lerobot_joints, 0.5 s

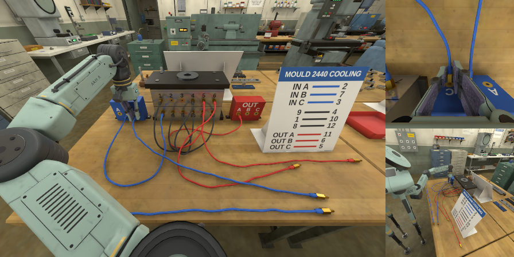R joints -53 107 78 77 -105 -106 -14, 776 119 56, -1 0 -100, 25 97 0, 14. Torso joints 538. Base. Head -14 41. Camera 237 -21 405, 73 -19 -66, -25 -97 0
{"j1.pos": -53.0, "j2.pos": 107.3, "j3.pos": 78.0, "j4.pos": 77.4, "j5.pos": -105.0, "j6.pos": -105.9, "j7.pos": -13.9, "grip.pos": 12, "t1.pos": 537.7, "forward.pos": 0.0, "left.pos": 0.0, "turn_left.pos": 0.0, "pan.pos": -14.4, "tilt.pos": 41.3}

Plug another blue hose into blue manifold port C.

{"j1.pos": -49.7, "j2.pos": 107.1, "j3.pos": 78.9, "j4.pos": 72.8, "j5.pos": -103.5, "j6.pos": -105.8, "j7.pos": -12.3, "grip.pos": 0, "t1.pos": 537.7, "forward.pos": -0.3, "left.pos": 0.0, "turn_left.pos": 0.0, "pan.pos": -14.4, "tilt.pos": 41.1}
